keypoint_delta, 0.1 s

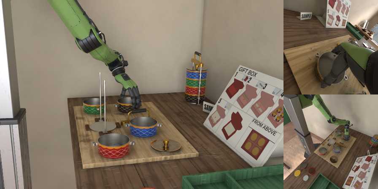R -45 465 1472, 4 100 4, 69 0 -72, 96, tips 15 -16 121, 22 106 124, 3 104 127, -14 100 123. Base. Camera 1322, 1 28 96, 100 -2 0

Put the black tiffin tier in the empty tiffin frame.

R499502501503499496496499504t495510502i499498501m500489501r501490501 B500500500
